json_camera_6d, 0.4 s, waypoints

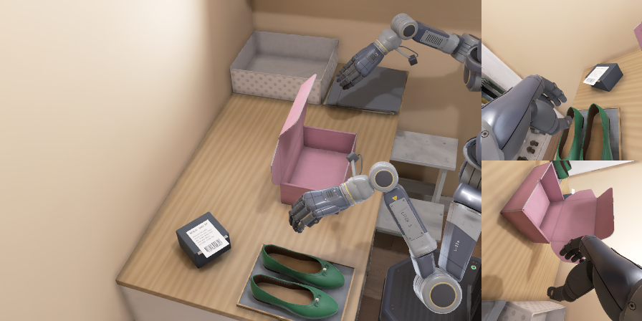R 372 -276 1679, -46 34 82, -56 61 -56, 67, tips 15 6 124, 21 88 126, 4 88 125, -13 89 122, -27 88 110. L 160 157 1276, -36 72 60, 92 17 35, 28, tips 15 -25 125, 21 -68 126, 4 -69 125, -13 -69 122, -28 -71 110. Base. Camera 2009, -9 -72 -69
{"right": {"position": [0.372, -0.276, 1.679], "rotation": [0.692, 0.715, 0.095, -0.556, 0.613, -0.561], "gripper": 0.067, "thumb": [0.015, 0.006, 0.124], "index": [0.021, 0.088, 0.126], "middle": [0.004, 0.088, 0.125], "ring": [-0.013, 0.089, 0.122], "little": [-0.027, 0.088, 0.110]}, "left": {"position": [0.160, 0.157, 1.276], "rotation": [-0.147, -0.675, 0.723, 0.923, 0.169, 0.346], "gripper": 0.028, "thumb": [0.015, -0.025, 0.125], "index": [0.021, -0.068, 0.126], "middle": [0.004, -0.069, 0.125], "ring": [-0.013, -0.069, 0.122], "little": [-0.028, -0.071, 0.110]}, "base": [0.000, 0.000, 0.000]}

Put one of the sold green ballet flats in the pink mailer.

{"right": {"position": [0.372, -0.276, 1.679], "rotation": [0.692, 0.715, 0.095, -0.556, 0.613, -0.561], "gripper": 0.067, "thumb": [0.015, 0.006, 0.124], "index": [0.021, 0.088, 0.126], "middle": [0.004, 0.088, 0.125], "ring": [-0.013, 0.089, 0.122], "little": [-0.028, 0.091, 0.109]}, "left": {"position": [0.152, 0.196, 1.281], "rotation": [-0.519, -0.687, 0.509, 0.801, -0.183, 0.570], "gripper": 0.028, "thumb": [0.015, -0.025, 0.125], "index": [0.021, -0.068, 0.126], "middle": [0.004, -0.069, 0.125], "ring": [-0.013, -0.070, 0.122], "little": [-0.028, -0.071, 0.109]}, "base": [0.000, 0.000, 0.000]}
